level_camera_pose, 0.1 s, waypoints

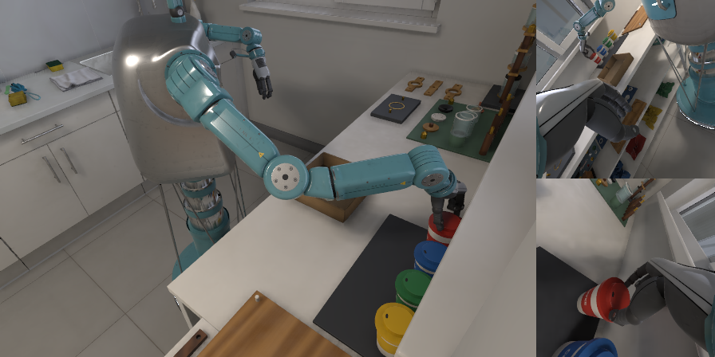R 394 615 565, 16 97 -20, 81 -1 58, 35, tips 15 13 124, 15 81 125, 6 44 63. L -64 580 1262, 0 100 0, -44 0 90, 29, tips 15 -25 124, 21 -69 125, 4 -69 125. Base. Camera 743, -5 63 78, 100 7 0
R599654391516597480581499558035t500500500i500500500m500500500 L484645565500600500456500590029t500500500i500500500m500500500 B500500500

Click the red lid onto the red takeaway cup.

R598657391516597480581498558020t501511499i501489499 L484645565500600500456500590030i500499500
